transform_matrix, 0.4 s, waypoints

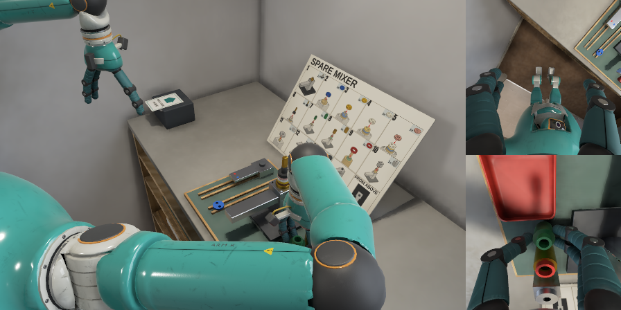R 412 -429 48, 0 0 -100, 55 83 0, 32, tips 0 -25 146, 12 23 147, -12 24 147. L 436 49 281, 0 0 -100, 0 -100 0, 126, tips 0 75 145, 12 -74 147, -12 -74 147. Base. Camera -107 -548 714, 69 37 -62, 45 -89 -3
right matrix: -0.834 0.552 0.000 0.412 0.552 0.834 0.001 -0.429 0.000 0.001 -1.000 0.048; gripper: 0.032; thumb: 0.000 -0.025 0.146; index: 0.012 0.023 0.147; middle: -0.012 0.024 0.147
left matrix: 1.000 0.001 0.000 0.436 0.001 -1.000 -0.001 0.049 0.000 0.001 -1.000 0.281; gripper: 0.126; thumb: 0.000 0.075 0.145; index: 0.012 -0.074 0.147; middle: -0.012 -0.074 0.147
base: 0.000 0.000 0.000

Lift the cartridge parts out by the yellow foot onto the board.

right matrix: -0.834 0.553 0.001 0.412 0.553 0.834 0.001 -0.429 0.000 0.001 -1.000 0.049; gripper: 0.043; thumb: 0.000 -0.030 0.146; index: 0.012 0.030 0.147; middle: -0.012 0.030 0.147
